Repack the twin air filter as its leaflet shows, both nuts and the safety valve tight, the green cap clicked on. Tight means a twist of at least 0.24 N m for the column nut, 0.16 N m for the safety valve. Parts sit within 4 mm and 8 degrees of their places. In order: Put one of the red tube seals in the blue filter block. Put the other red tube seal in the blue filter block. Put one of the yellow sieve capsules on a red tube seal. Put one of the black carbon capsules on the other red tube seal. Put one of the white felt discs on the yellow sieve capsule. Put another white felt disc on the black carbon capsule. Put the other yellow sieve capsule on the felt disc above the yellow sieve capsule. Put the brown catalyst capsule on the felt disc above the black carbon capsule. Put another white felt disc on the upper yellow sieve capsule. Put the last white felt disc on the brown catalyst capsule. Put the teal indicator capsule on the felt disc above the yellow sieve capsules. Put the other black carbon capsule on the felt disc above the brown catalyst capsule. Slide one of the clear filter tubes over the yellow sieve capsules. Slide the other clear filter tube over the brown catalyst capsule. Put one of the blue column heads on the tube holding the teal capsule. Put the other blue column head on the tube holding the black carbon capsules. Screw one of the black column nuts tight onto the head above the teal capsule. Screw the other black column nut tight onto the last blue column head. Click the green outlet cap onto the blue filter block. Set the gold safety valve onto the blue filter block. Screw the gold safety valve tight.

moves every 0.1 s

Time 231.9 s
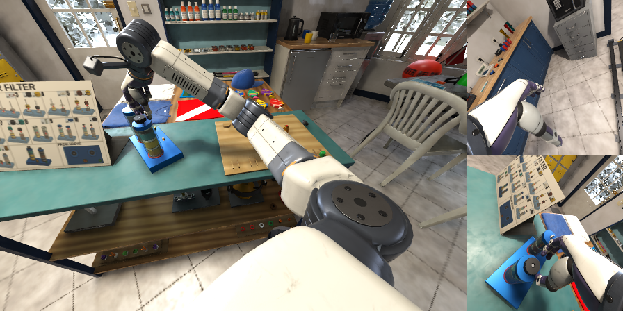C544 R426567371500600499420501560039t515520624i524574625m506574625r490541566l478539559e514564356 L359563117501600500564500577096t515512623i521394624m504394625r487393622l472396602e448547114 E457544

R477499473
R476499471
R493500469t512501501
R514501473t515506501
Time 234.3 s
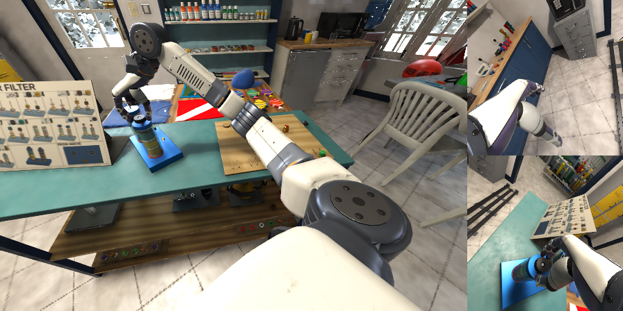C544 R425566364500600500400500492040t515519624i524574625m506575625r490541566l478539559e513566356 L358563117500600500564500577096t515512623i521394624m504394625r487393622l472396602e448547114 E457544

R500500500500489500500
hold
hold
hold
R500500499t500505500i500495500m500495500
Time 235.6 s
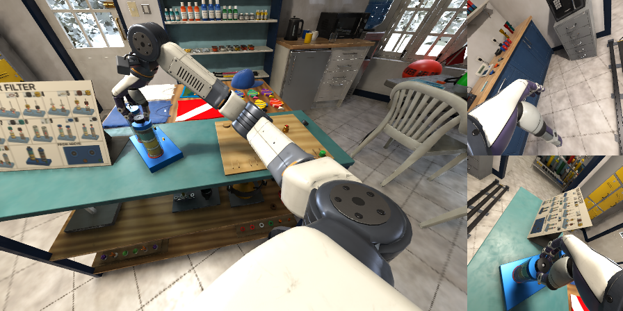C544 R425566364500600500400500507026t514525624i524566625m506567625r490541565l479539558e514567356 L358563117500600500564500577096t515512623i521394624m504394625r487393622l472396602e448547114 E457544

R500500501500517500500i498483494r500500497l501500497e505496502
R500500501500517500500t507534487m499483493r500500497
R500500501500517500500i497484495r500500497l500500498
R500500502500517500500t509534487r500500497l500500498
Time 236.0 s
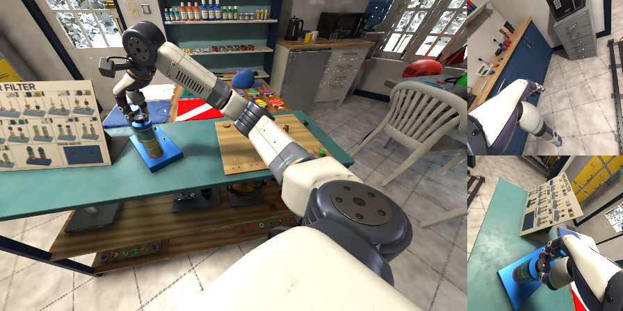C544 R425566364500600499406500533025t511526624i525565625m507567625r490540561l479539555e515566357 L358563117500600500564500577096t515512623i521394624m504394625r487393622l472396602e448547114 E457544

R500500502500517500500
R500500501500518500500t510535487r500501497l500501498
R500500502500518500500
R500500502500518500500t511535486l500501498
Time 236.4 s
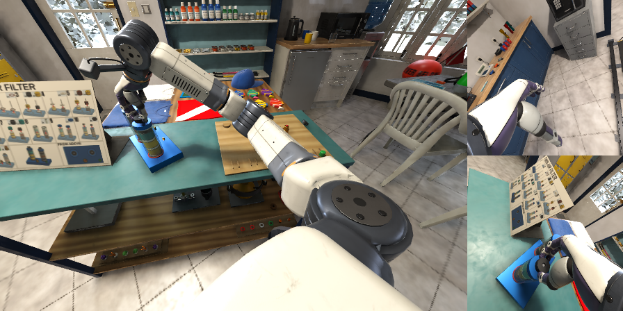C544 R425566364499600499416500555025t511526624i525565625m507567625r491541558l479540552e514565357 L358563117500600500564500577096t515512623i521394624m504394625r487393622l472396602e448547114 E457544

R500500502500517499500t512535486r499501498l500501499
R500500502501517499500
R500500502501518500500
R501500502500518500500
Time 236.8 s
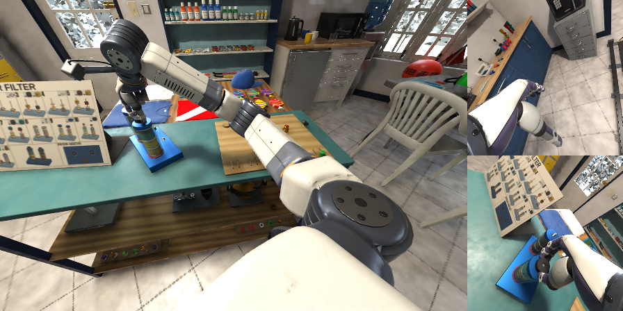C544 R424566364499600500429500571025t511526624i525565625m507567625r490542556l478541551e511564356 L358563117500600500564500577096t515512623i521394624m504394625r487393622l472396602e448547114 E457544

R501500502500518500500t513535486r500501499
R500500501500518499500
R500500501500517499500t515535485i496484494e493490498
R500500502500512500500
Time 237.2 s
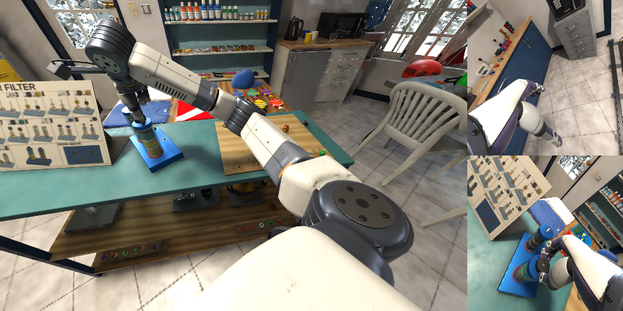C544 R425566364500600500447500585024t510526624i525565625m507567625r490543556l478541551e508562355 L358563117500600500564500577096t515512623i521394624m504394625r487393622l472396602e448547114 E457544

hold
Rt517535485
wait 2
R501499502t510519495i498492498m499491497
Rt499500500i500499500m500499500
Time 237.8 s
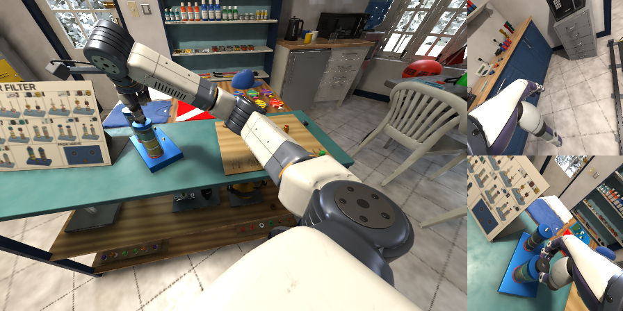C544 R425567364499600500451500587025t510526624i525565625m507567625r490543556l478541551e508561355 L359563117500600500564500577096t515512623i521394624m504394625r487393622l472396602e448547114 E457544

Rt500498500i500502500m500502500
R500499501t500497500i500504500m500504500
Rt502493500i500508500m500509500r500499502l500499502
Rt504494500i499508500m500506500r500497503l500499504
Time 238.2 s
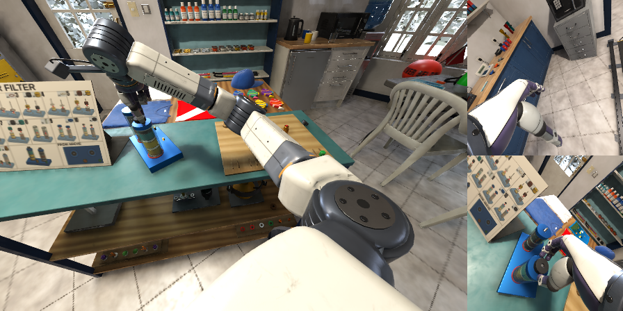C544 R425566365499600500452500588038t511519624i526571625m507573625r490542557l478541552e508561355 L358563117500600500564500577096t515512623i521394624m504394625r487393622l472396602e448547114 E457544

Rt504497500i498505500r500498506l500499503
Rt503501500r500499504l501499505
Ri499500500
R500501499r500500502l501499504
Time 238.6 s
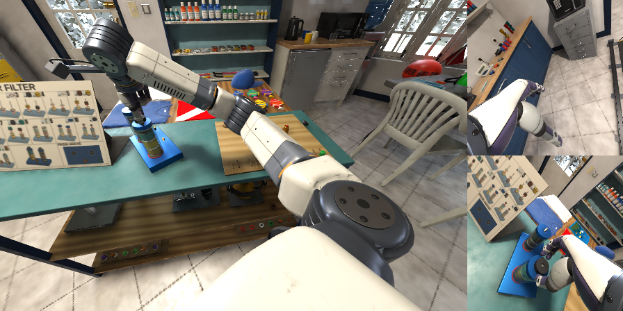C544 R425566364499600500452500588041t514519624i524575625m507574625r490540562l479539558e508561355 L358563117500600500564500577096t515512623i521394624m504394625r487393622l472396602e448547114 E457544

R499501499r500500502l500500502
Rr500500502
Rr500500502
Rr500500502
hold
Rt501498500i500502500m500502500
hold
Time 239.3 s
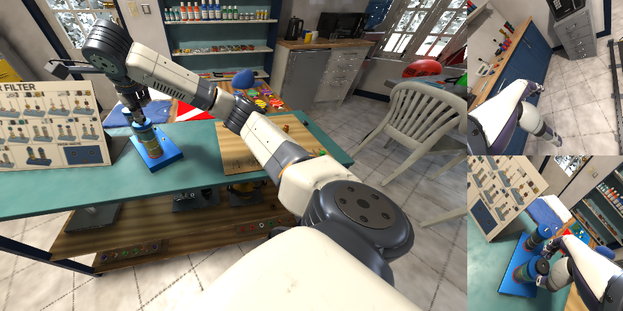C544 R424566364499600500452500588041t515518624i524575625m507575625r490540566l478539559e507561355 L358563117500600500564500577096t515512623i521394624m504394625r487393622l472396602e448547114 E457544

R500494500e502493501
R500485500e501482502
R500478500e503473501
R500475499e502471500
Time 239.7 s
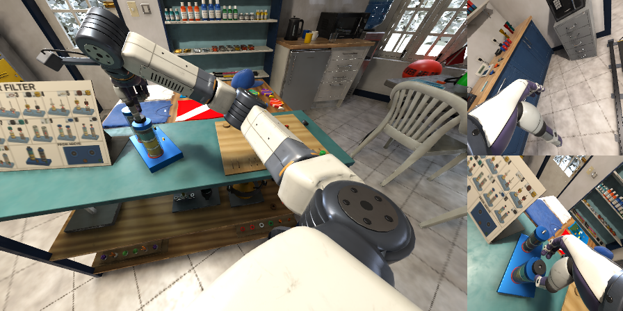C544 R424561364499600500452500588044t515517624i524576625m507576625r490540566l478539559e508554355 L358563117500600500564500577096t515512623i521394624m504394625r487393622l472396602e448547114 E457544

R501481500e500478499
R500490500e500489499
hold
R500500500
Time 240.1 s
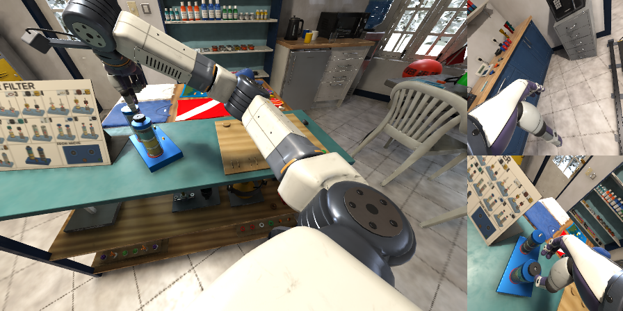C544 R424555364499600500452500588044t515517624i524576625m507576625r490540566l478539559e508548355 L359562117500600500564500577096t515512623i521394624m504394625r487393622l472396602e447547114 E457544

hold
B500499499
B496493489
B488482472
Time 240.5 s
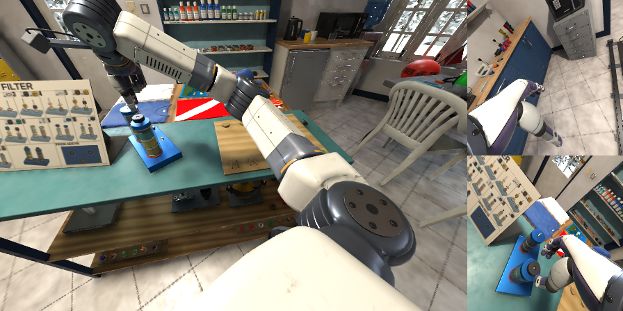C544 R425556364500600500452500587044t515517624i524576625m507576625r490540566l478539559e509548355 L359563117501600500564500577096t515512623i521394624m504394625r487393622l472396602e448547114 E457544

B483472457
B483470455
B487477465
B494488483
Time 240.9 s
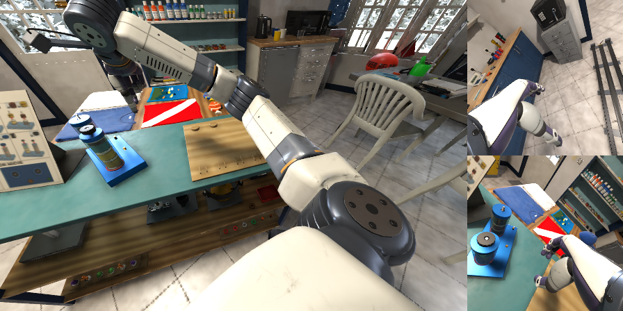C544 R424555364499600499452500588044t515517624i524576625m507576625r490540566l478539559e507548354 L358561117500600499564501577096t515512623i521394624m504394625r487393622l472396602e446547113 E457544

hold
hold
R499500500500500499500
hold
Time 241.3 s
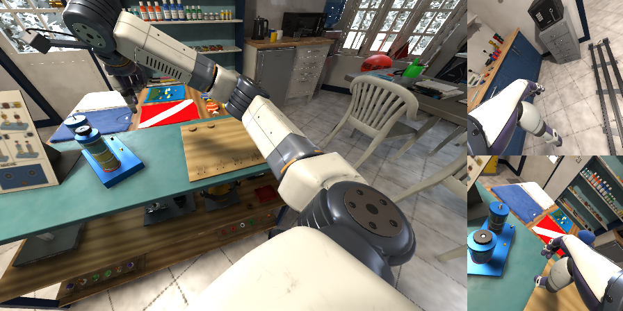C544 R425555364500600500452500587044t515517624i524576625m507576625r490540566l478539559e509548355 L359563117501600500564500577096t515512623i521394624m504394625r487393622l472396602e448547114 E457544

hold
hold
hold
R500502500 L500502500
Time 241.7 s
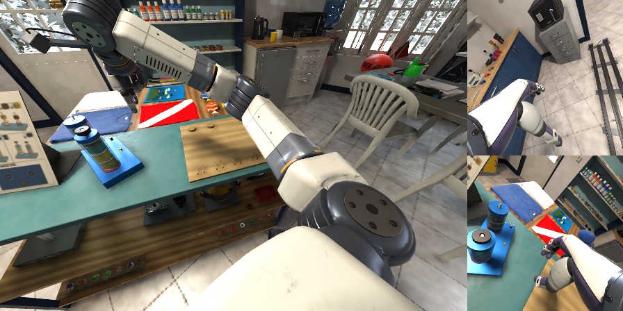C544 R425555364500600500452500587044t515517624i524576625m507576625r490540566l478539559e509548355 L359562117501600500564500577096t515512623i521394624m504394625r487393622l472396602e448547114 E457544

R501508500e500508500 L501508500e500508500
R500516500e500517500 L500516500e500517500
R499522500e500522500 L499521500e499522500
R499520500e500520500 L499520500e499520500
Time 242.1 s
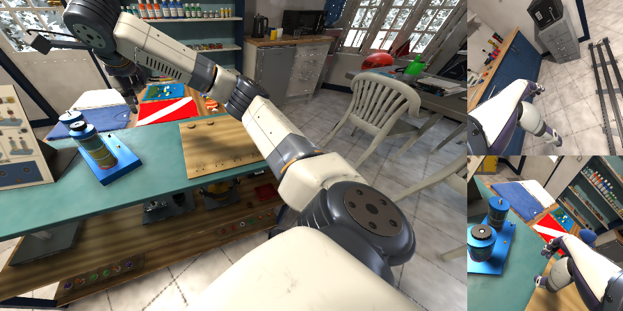C544 R424556364500600500451500587044t515517624i524576625m507576625r490540566l478539559e508548355 L358563117500600500564500577096t515512623i521394624m504394625r487393622l472396602e448547114 E457544

R500515500e500515500 L500515500e500515500
hold
hold
hold
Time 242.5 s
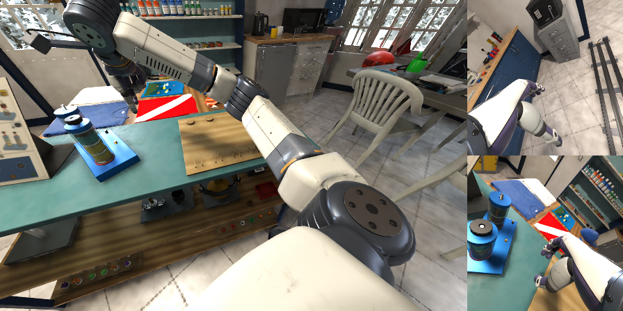C544 R425556364500600500452500587044t515517624i524576625m507576625r490540566l478539559e508548355 L358562117500600500564500577096t515512623i521394624m504394625r487393622l472396602e447547114 E457544

hold
hold
E511500
E533500
E556500
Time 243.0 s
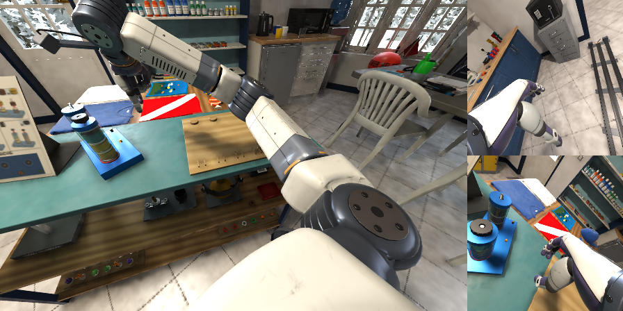C544 R427556366500600500453500589044t515517624i524576625m507576625r490540566l478539559e511548355 L356563120500600500566500575096t515512623i521394624m504394625r487393622l472396602e445547115 E458544

E563500
E548500
hold
hold
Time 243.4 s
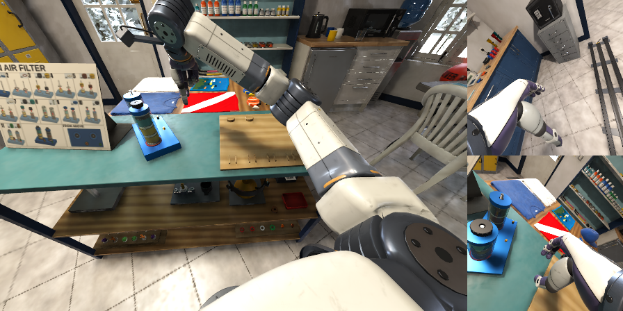C544 R460556379500600500475500597044t515517624i524576625m507576625r490540566l478539559e539548349 L334563157500600500581500558096t515512623i521394624m504394625r487393622l472396602e419547131 E472544

hold
hold
hold
hold
R511502502500500501500
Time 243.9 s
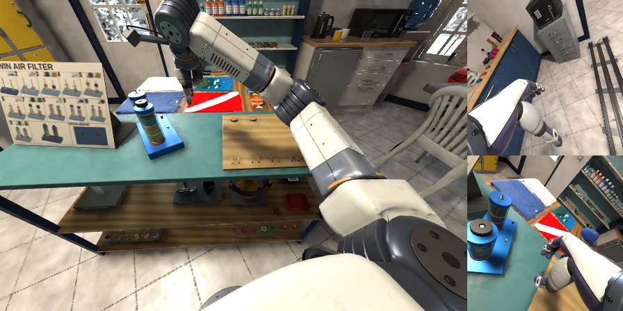C544 R463556380500600500477500597044t515517624i524576625m507576625r490540566l478539559e541548348 L332563160500600500582500557096t515512623i521394624m504394625r487393622l472396602e417547133 E473544

R523505504500500503500
R539509507500500505500
R548511509499500506500
R553512510499499506500
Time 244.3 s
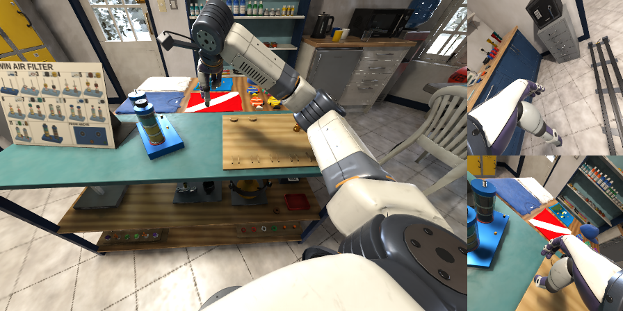C544 R479560383493600499477499597044t515517624i524576625m507576625r490540566l478539559e556554348 L332563160500600500582500557096t515512623i521394624m504394625r487393622l472396602e417547133 E473544

R554512509499499506500
R555512509500500506500
R554513509500500506500e557512480
R555513510499500507500
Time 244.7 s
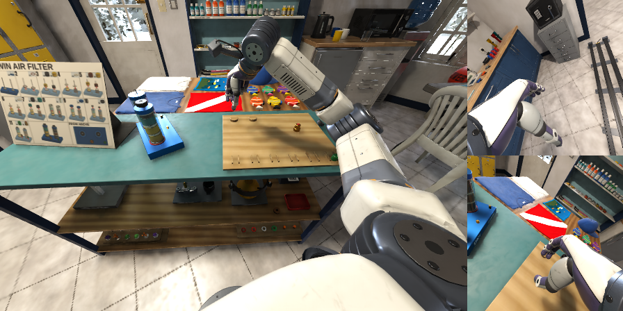C544 R499564386485599500477497597044t515517624i524576625m507576625r490540566l478539559e580561342 L332563160500600500582500557096t515512623i521394624m504394625r487393622l472396602e417547133 E473544

R555513510499499507500
R555512510499499507500
R554512509499500506500
R554512509500500506500
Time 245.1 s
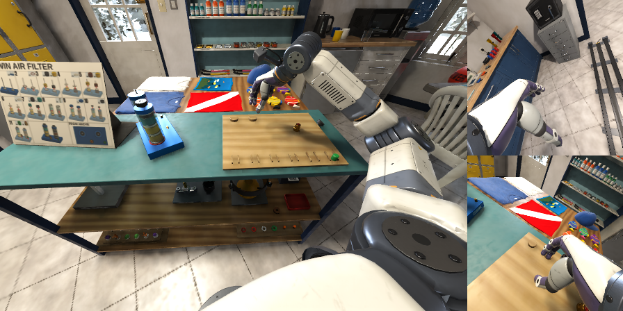C544 R523570391475597498476496597044t515517624i524576625m507576625r490540566l478539559e601564330 L332562160500600500582500557096t515512623i521394624m504394625r487393622l472396602e417547133 E473544

R554513509500500506500
R555513510500500507500
R555513510499500507500
R555512510499500507500
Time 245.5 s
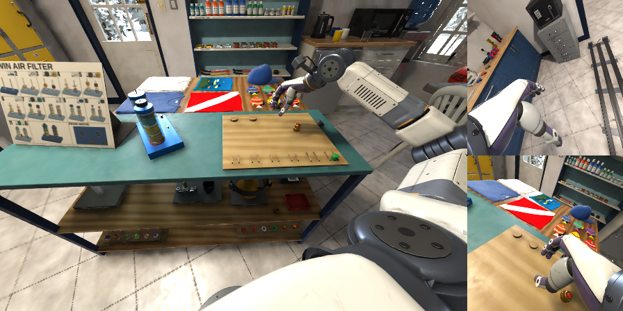C544 R546575395466594497476494597044t515517624i524576625m507576625r490540566l478539559e617559313 L332562160500600500582500557096t515512623i521394624m504394625r487393622l472396602e417547133 E473544

R554512510500499506500
R554512510500499506500
R555513509500500506500e512486478
R555513509500500507500e508492484
